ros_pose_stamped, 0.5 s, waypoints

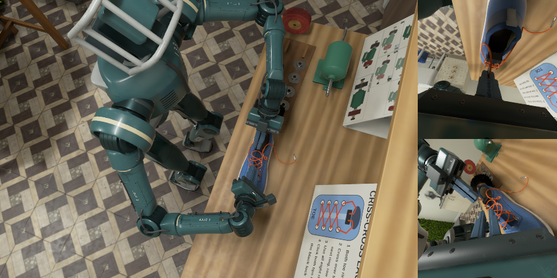R 431 -155 157, -7 89 -45, 74 -26 -62, 8. L 418 -65 162, -4 -64 -77, 100 -6 0, 3. Base. Camera 471 -415 1252, -19 28 -94, 94 32 -10
right_pose: {position: {x: 0.4308, y: -0.1552, z: 0.1572}, orientation: {x: -0.770, y: -0.363, z: -0.188, w: 0.490}}
right_gripper: {position: 0.0084}
left_pose: {position: {x: 0.4175, y: -0.0651, z: 0.1618}, orientation: {x: 0.685, y: 0.643, z: -0.248, w: 0.234}}
left_gripper: {position: 0.0029}
base: {forward: 0.0000, left: 0.0000, turn_left: 0.000}

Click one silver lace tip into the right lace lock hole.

right_pose: {position: {x: 0.4308, y: -0.1553, z: 0.1574}, orientation: {x: -0.770, y: -0.363, z: -0.188, w: 0.489}}
right_gripper: {position: 0.0092}
left_pose: {position: {x: 0.4184, y: -0.0660, z: 0.1566}, orientation: {x: 0.692, y: 0.650, z: -0.227, w: 0.215}}
left_gripper: {position: 0.0000}
base: {forward: -0.0006, left: 0.0000, turn_left: 0.000}
